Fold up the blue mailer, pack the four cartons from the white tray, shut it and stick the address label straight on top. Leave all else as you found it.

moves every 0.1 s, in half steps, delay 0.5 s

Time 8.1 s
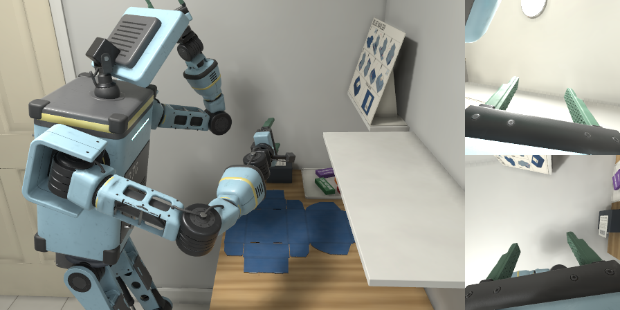C524 R531629580538488592509599509079e474643462 L444516612470408474593466514078e477640645

R524552459517528554500 L621578436534484546500
R517556460517528554500 L615590443534484546500e479520518
R511554460516528552496 L609598450533486545495e479518518
R506554458515528550500 L603606457533486545500
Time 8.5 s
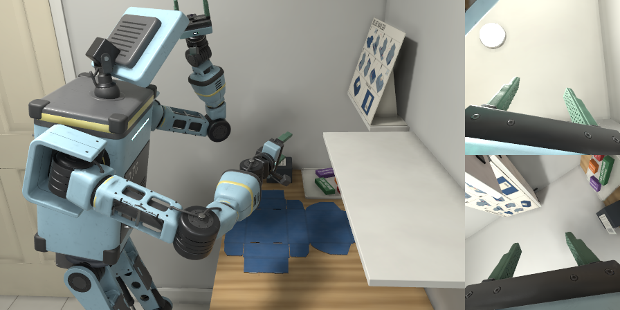C524 R539639572560498580469592525074e473642458 L471524595506414450598495521074e475646643

R501554458517528549500e493508490 L598614464533486545500
R497556458515530548500 L588622472535486544500
R491554460514530546496 L582630477534486542496
R487550460513528545500 L572634486532486543500
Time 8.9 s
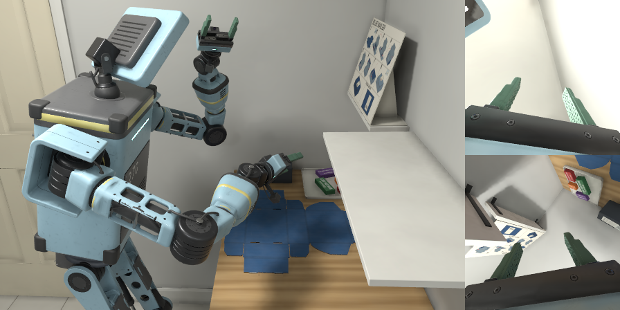C524 R543651563572516567443569545070e472644456 L496543582538436434592521533069e471650647

R480550461511528545497 L562640492533488545500
R478546459510530544500 L553642501535488544500
R474546461510530544500 L544646507534488542496
R468542462510530542500 L534650513534488542500
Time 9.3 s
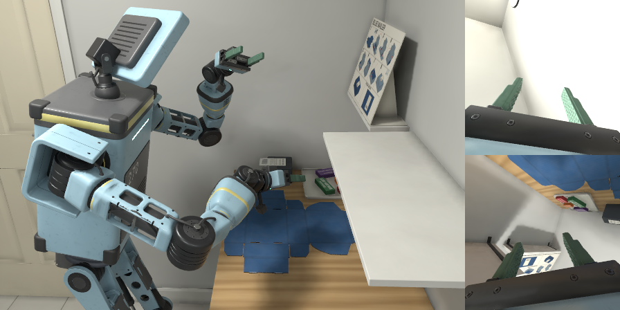C524 R543663554576536554435540565066e470647454 L515569576561469427578538550065e466652652

R465538461507530541496e495504493 L527650521535488544497
R462534462505532541500e496502495 L515648528533490545500
R460530463504532540500e496504495 L505648535533490545500
R455528463503530538500 L494648542535490544500
